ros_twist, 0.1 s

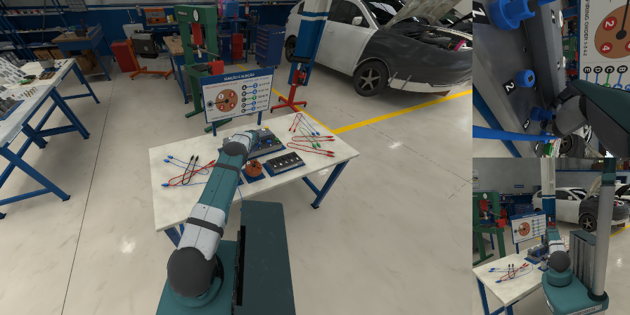R -126 -803 896, -57 -32 -76, 48 -88 1, 7, tips 14 31 124, 16 62 125, 7 44 69. Base. Head -85 45. Camera -53 92 1628, 6 -71 -71, -100 -9 0

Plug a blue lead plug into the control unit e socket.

twist: {linear: {x: 0.008, y: 0.006, z: 0.013}, angular: {x: 0.00, y: 0.00, z: 0.00}}
gripper: {position: 0.015}
thumb: {thumb_x: 0.000, thumb_y: 0.000, thumb_z: 0.000}
index: {index_x: 0.000, index_y: 0.000, index_z: 0.000}
middle: {middle_x: 0.000, middle_y: 0.000, middle_z: 0.000}
cmd_vel: {linear: {x: 0.000, y: 0.000}, angular: {z: 0.00}}
head: {pan: 0.00, tilt: 0.00}
